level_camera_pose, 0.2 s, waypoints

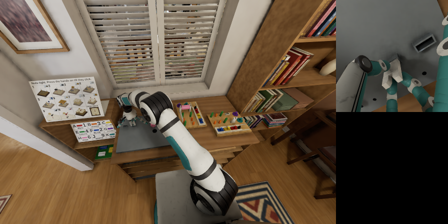R -286 743 551, 0 100 0, -15 0 99, 21, tips 0 -19 146, 109 -35 133, 11 15 146, -11 15 146, -113 -37 129. Base. Head -8 48. Camera 814, 0 74 67, 100 0 0
R429686388500600500485500599021t500500500i500500500m500500500r500500500l500500500 B500500500 E500500

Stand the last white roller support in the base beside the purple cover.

R428686388500600500485500599021i504499496
